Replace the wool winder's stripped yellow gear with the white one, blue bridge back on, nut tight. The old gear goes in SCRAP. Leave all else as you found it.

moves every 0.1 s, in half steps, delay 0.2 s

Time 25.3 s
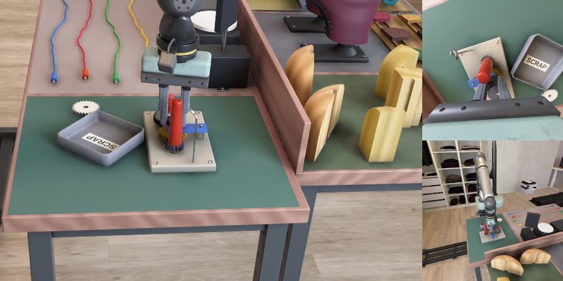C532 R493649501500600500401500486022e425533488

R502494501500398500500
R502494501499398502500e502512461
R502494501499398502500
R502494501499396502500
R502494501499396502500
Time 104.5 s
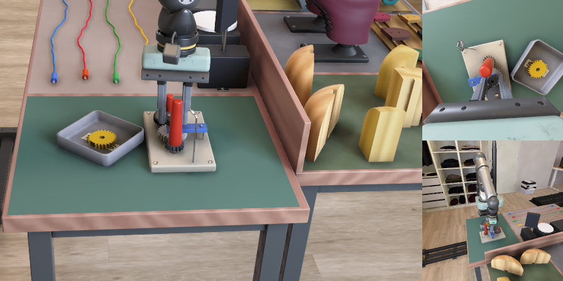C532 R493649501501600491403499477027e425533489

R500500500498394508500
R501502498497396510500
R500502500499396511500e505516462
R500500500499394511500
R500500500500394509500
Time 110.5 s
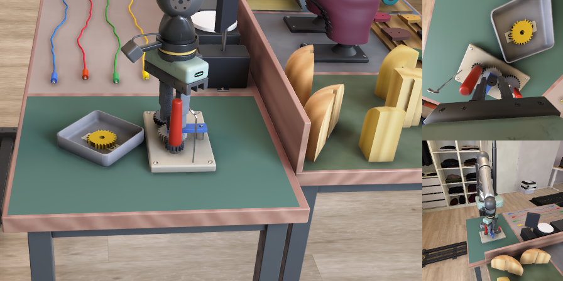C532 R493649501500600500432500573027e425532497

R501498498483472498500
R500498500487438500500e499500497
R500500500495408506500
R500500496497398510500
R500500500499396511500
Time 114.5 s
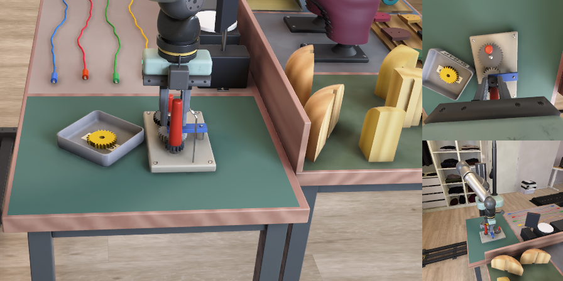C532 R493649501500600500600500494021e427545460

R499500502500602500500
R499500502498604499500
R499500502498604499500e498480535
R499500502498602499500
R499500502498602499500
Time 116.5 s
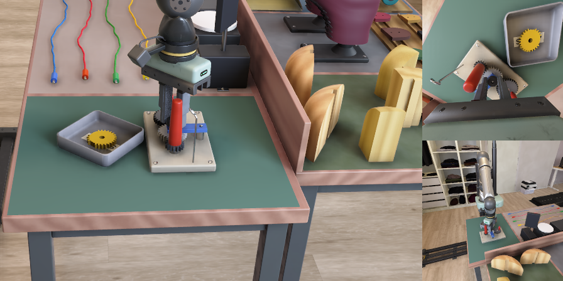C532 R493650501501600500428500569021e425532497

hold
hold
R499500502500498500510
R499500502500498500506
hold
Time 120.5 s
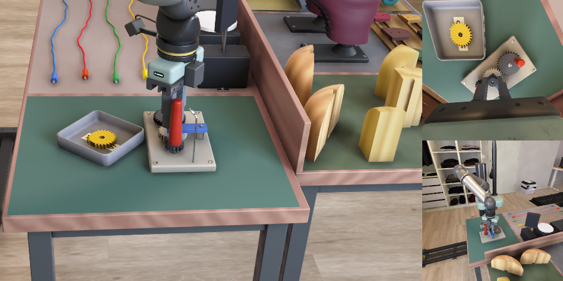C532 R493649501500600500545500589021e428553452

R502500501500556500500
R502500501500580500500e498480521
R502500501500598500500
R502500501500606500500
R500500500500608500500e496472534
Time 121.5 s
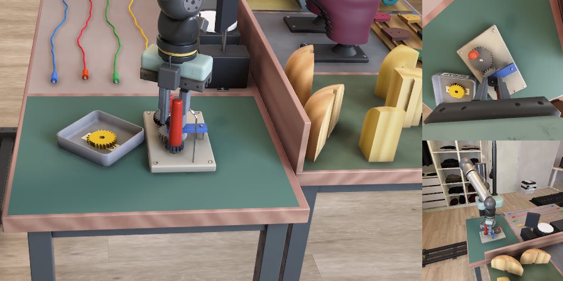C532 R493649501500600500587500451021e426541466

R499500502500606500500
R499500502498606499500
R499500502498606499500
R499500502498608499500e498488535
R499500502498608499500
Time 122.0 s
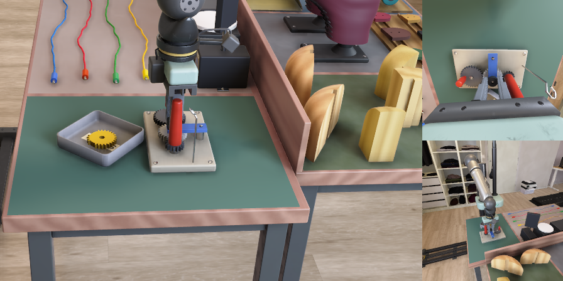C532 R493650501500600501505501400021e426536477

R499500502500608500500
R499500502500608500500
R499500502500610500500
R499500502500606500500
R499500502500580500500
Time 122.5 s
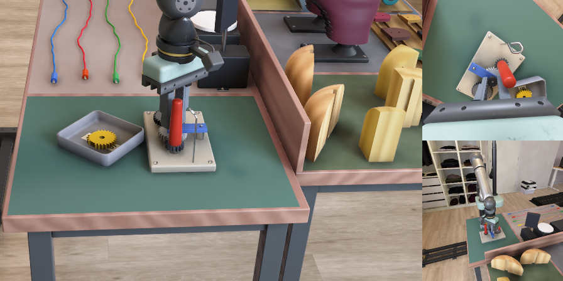C532 R493650501500600500413500450020e425533487

R501500503499550502500
R501500503500528500500
hold
R499500502500506500500
Re501502494
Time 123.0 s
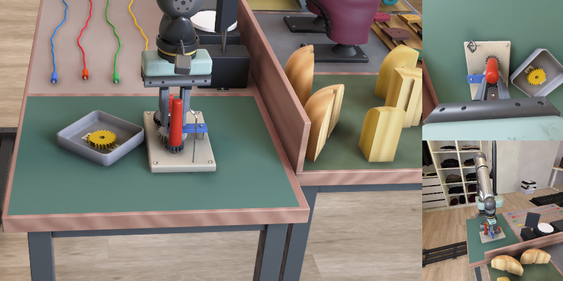C532 R493650501500600500402500479020e425532491

hold
hold
R501500503500524500500
R501500503500548500500
R501500503500572500500
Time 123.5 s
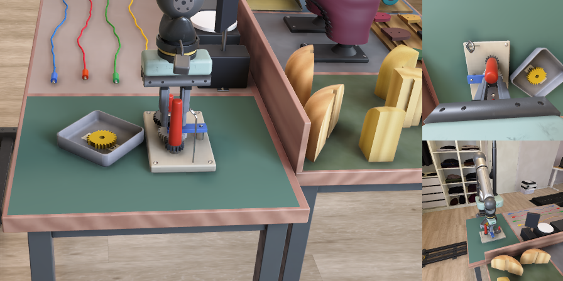C532 R493650501500600500401500485020e425533491

R499500502500584500500
R499500502500568500500
R499500502500544500500
R499500502500526500500
hold
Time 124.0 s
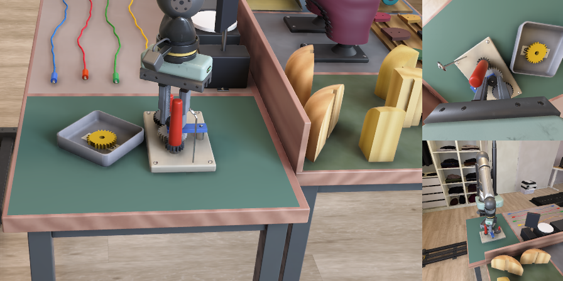C532 R493650501500600500407500537021e425532497

hold
R500500500500506500510
R500500500500506500506
hold
hold
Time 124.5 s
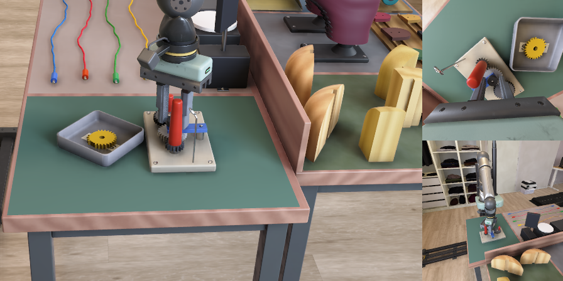C532 R494650501500600500409500542027e425532497

R500498500
R500480500
R499458502
R497430505
R498412508e459470497
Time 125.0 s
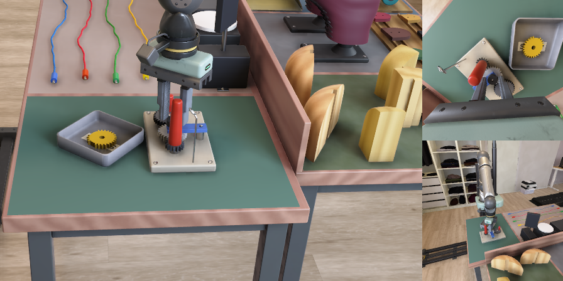C532 R493643502500600500409500542027e422530497

R498406513
R498414513
R498436513
R499460506499500502540
R501482503499500502540
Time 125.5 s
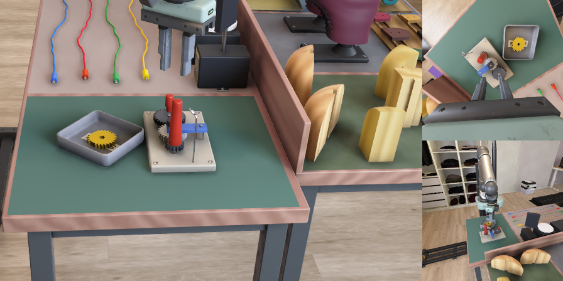C532 R493622504501600500409501542027e412523498

R499496502500500500540
R500500500502500501540
R500500500502500501540
R501502498500500500513
R500500500
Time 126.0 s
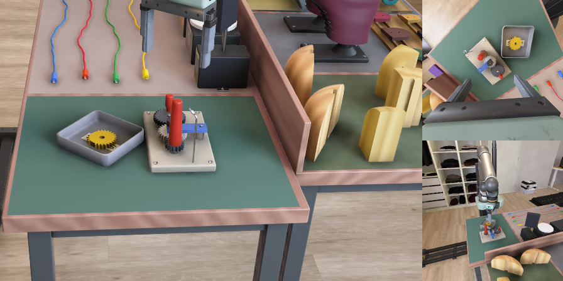C532 R493620505500600500409500542110e411523498

R500500500
hold
hold
hold
hold
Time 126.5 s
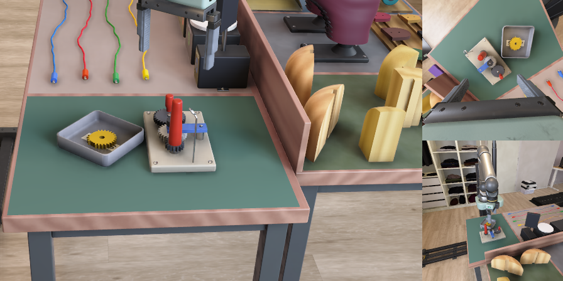C532 R493620505500600500409500542110e411523498

hold
hold
hold
hold
hold
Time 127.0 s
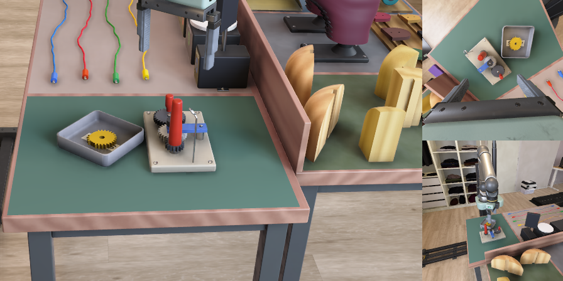C532 R493620505500600500409500542110e411523498

done
